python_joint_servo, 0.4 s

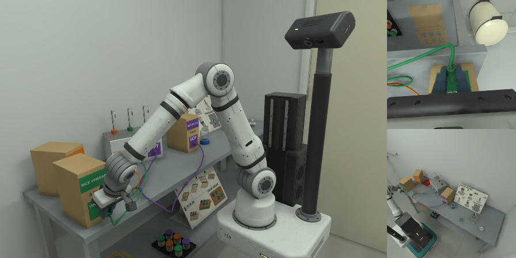R joints 23 19 114 -43 40 92, 495 -295 871, 5 -50 -86, 99 11 0, 15. Torso joints 350. Base. Camera 823 435 1370, -69 -67 -29, -69 73 -4
arm.servo_j([0.410, 0.324, 1.991, -0.753, 0.693, 1.609])
arm.gripper.move(0.015)
torso.move(0.350)
base.move(0.000, 0.000, 0.000)

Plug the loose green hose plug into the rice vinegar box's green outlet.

arm.servo_j([0.461, 0.353, 1.947, -0.736, 0.677, 1.544])
arm.gripper.move(0.000)
